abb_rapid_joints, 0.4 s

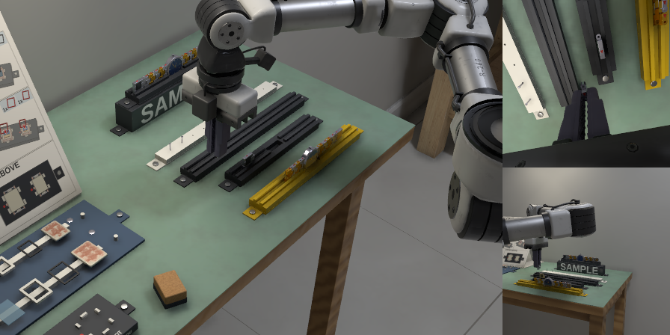R joints 70 99 -83 116 100 -93 -30, 668 -89 885, 0 -1 -100, -97 24 -1, 5. Torso joints 547. Camera 227 855 1688, 29 -72 -63, -90 -42 7
MoveAbsJ [70.1,98.7,-82.9,115.6,100.3,-92.9,-30.0], vmax, fine, tool0;
g_MoveTo 5.2;
Set_torso [546.5];

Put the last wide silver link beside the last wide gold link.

MoveAbsJ [81.5,98.2,-79.6,130.3,102.6,-93.0,-26.5], vmax, fine, tool0;
g_MoveTo 0.0;
